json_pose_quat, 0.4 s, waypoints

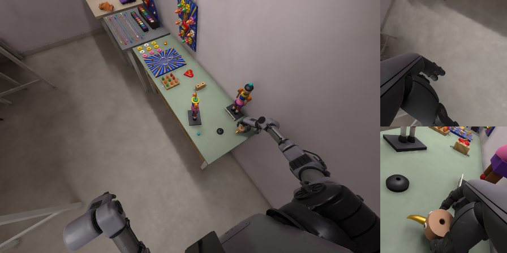R 367 -550 49, -2 21 -98, 100 4 -1, 29, tips 13 15 124, 23 74 125, 5 44 68, -11 40 61, -27 38 55. L 276 329 274, -34 28 -90, -93 1 36, 96, tips 15 12 123, 26 -105 124, 5 -106 125, -16 -106 122, -40 -102 103. Base. Head -28 66. Camera 213 -28 935, 36 -19 -91, -47 -88 0
{"right": {"position": [0.367, -0.550, 0.049], "rotation": [0.080, -0.688, -0.718, -0.069], "gripper": 0.029, "thumb": [0.013, 0.015, 0.124], "index": [0.023, 0.074, 0.125], "middle": [0.005, 0.044, 0.068], "ring": [-0.011, 0.040, 0.061], "little": [-0.027, 0.038, 0.055]}, "left": {"position": [0.276, 0.329, 0.274], "rotation": [0.032, 0.665, -0.711, -0.224], "gripper": 0.096, "thumb": [0.015, 0.012, 0.123], "index": [0.026, -0.105, 0.124], "middle": [0.005, -0.106, 0.125], "ring": [-0.016, -0.106, 0.122], "little": [-0.040, -0.102, 0.103]}, "base": [0.000, 0.000, 0.000], "head": [-0.487, 1.150]}

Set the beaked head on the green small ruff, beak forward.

{"right": {"position": [0.401, -0.518, 0.128], "rotation": [0.076, -0.720, -0.686, -0.070], "gripper": 0.015, "thumb": [0.016, 0.036, 0.120], "index": [0.021, 0.054, 0.120], "middle": [0.005, 0.044, 0.065], "ring": [-0.011, 0.041, 0.057], "little": [-0.027, 0.039, 0.053]}}
